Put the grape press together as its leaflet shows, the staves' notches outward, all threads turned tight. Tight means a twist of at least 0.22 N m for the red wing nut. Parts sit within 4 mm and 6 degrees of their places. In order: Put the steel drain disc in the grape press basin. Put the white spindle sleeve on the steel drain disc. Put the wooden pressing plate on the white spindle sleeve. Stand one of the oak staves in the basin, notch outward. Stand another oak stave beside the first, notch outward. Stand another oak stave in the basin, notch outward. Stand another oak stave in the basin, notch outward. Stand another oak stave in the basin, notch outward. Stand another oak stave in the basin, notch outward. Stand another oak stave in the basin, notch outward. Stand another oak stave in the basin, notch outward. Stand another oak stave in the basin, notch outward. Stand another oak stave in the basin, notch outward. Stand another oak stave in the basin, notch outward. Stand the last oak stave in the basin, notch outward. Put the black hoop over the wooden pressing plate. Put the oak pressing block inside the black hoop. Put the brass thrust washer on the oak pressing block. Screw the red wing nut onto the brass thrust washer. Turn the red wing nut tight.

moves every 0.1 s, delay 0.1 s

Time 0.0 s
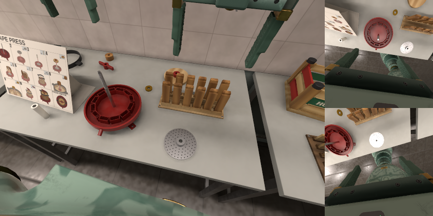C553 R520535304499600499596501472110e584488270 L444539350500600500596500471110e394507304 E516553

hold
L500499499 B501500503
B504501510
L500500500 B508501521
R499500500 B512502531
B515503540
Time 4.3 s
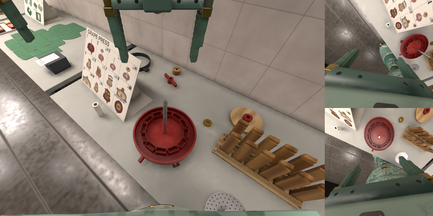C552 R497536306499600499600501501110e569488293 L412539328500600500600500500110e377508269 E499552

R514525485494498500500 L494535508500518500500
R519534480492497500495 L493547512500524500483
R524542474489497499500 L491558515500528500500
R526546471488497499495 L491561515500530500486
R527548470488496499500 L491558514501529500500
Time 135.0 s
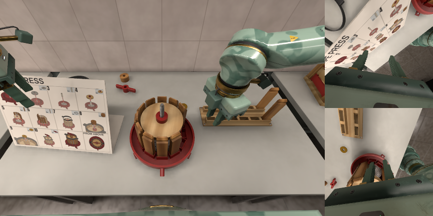C552 R541592313499600500536500407023e608518291 L405576319501600500553500415061e366532258 E499552

R563505526500508499500
R563505526501509499500
R563505525501509499500
R563505525500509499500
R563505526500509499500
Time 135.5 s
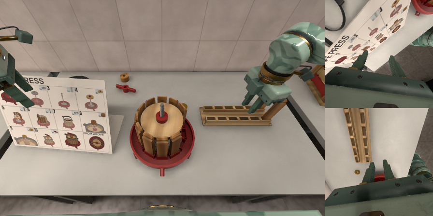C552 R574595326499600500521500402023e624523275 L405576319501600500553500415061e366532258 E499552

R563505526501509499503
R563505526501509499500
R559505524500508499500e498501503
R549507520500506499500
R536510516501505499500
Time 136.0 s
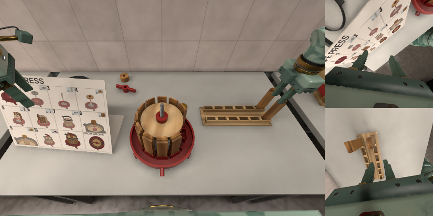C552 R607598340499600500505500400026e627526271 L405576319501600500553500415061e366532259 E499552

R519515509
R507517504
R501516501
R499513499500500499473
hold
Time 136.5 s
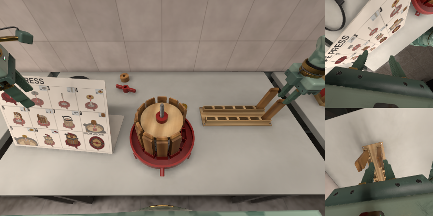C552 R617605344499600501500501400026e625529274 L405576319501600500553500415061e366532258 E499552

R500502500
hold
hold
hold
R500493500
R499483500
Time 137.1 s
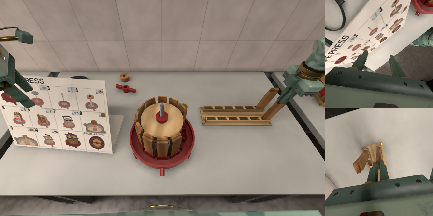C552 R617607344500600500500500400007e625530275 L405576319501600500553500415061e366532259 E499552

R495470498501499500500
R488465495501496500500
R471472488500491500500
R455484481499486500500
R444491476499483500500
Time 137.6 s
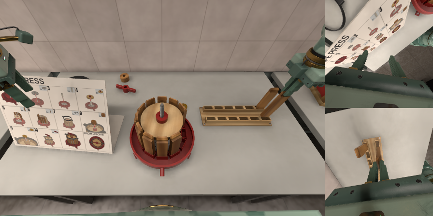C552 R608593341500600501510501400006e627525271 L405576319501600500553500415061e366532259 E499552

R440493475499481501500
R440494474499481501500e493490508
R440495474499481501500
R439495474499481500500
R440495475499481500500
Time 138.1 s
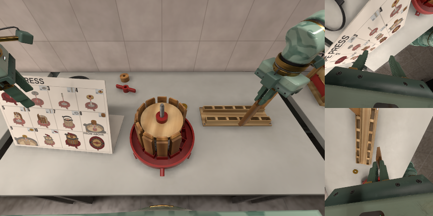C552 R577590327500600501543500410006e625520273 L405576319501600500553500415061e366532259 E499552

R439495475500481501500
R439495475500481501500
R439495474499481500500
R439495474499481500500
R441495476499482501500
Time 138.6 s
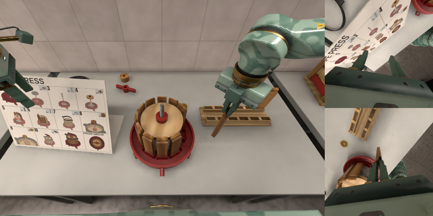C552 R545587314501600500571499430006e612515286 L405576319501600500553500415061e366532259 E499552

R446495477499483501500e458491526
R455496481499486501500e463491520
R466497487500490501500e470495514
R476502495500494501500
R483505503
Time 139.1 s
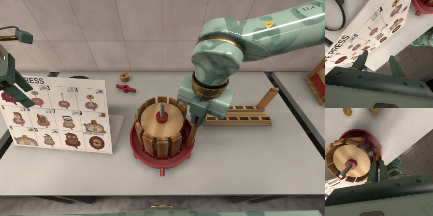C552 R521585304501600500586499450006e592511299 L405576319501600500553500415061e366531259 E499552

R488506506
R491505506
R494503503500500500500
R497501501
R499500500
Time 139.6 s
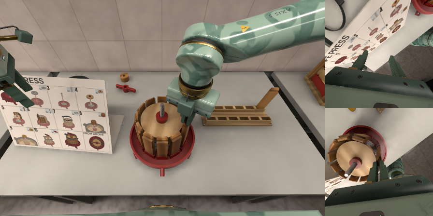C552 R516587307501600500587499450006e586512302 L405575319501600500553500415061e366532258 E499552

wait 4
R500500499
R500503499
R500505500500500501500
R501505500
R501505499
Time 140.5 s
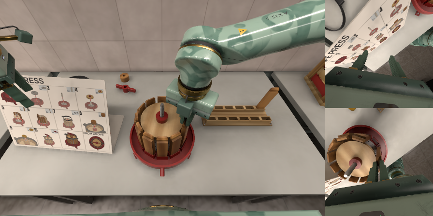C552 R516589307500600500587500450006e586513302 L405576319501600500553500415061e366532258 E499552

R500506499
R499505500
R499505500
R500505500
R500505500
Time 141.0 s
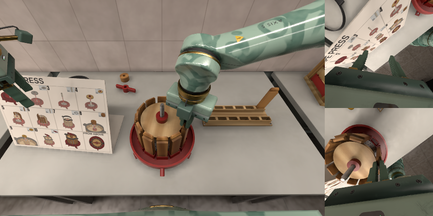C552 R516592307500600500587500450006e585515303 L405576319501600500553500415061e366532258 E499552

R500506500
R500506499
R500505499
R500504500
R500503500
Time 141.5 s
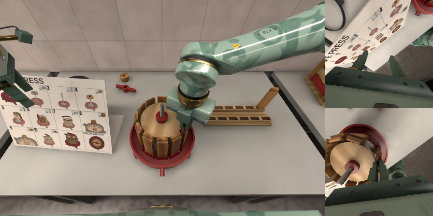C552 R516595307500600500587500450006e585517303 L405576319501600500553500415061e366532258 E499552

hold
hold
hold
R500500499500500500517
hold
R500500500
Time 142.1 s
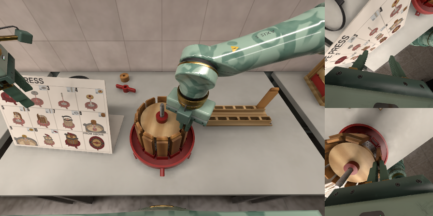C552 R516596307500600500587500450015e585518304 L405575319501600500553500415061e366532258 E499552

hold
R500495500
R500486499
R508482503500503500500
R522485511500507500500
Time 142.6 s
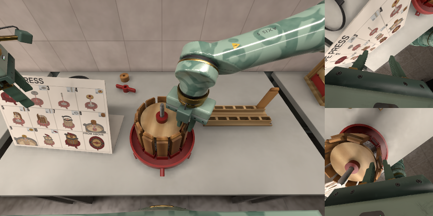C552 R516594307500600500587500450023e585516303 L405576319501600500553500415061e366532258 E499552

R538493519500511500500
R551500526500515500500
R557504529500517500500
R558505529500518500500
R558506529500517500500
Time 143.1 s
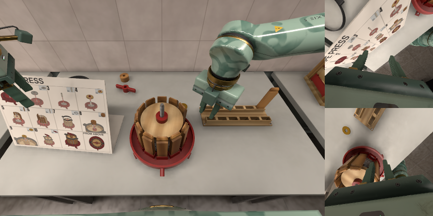C552 R537591318499600499574500432023e603516294 L405575319501600500553500415061e366532258 E499552

R559506530500517499500
R559506530501518499500
R559505531501518499500
R558506530500517499500
R559506531500517499500
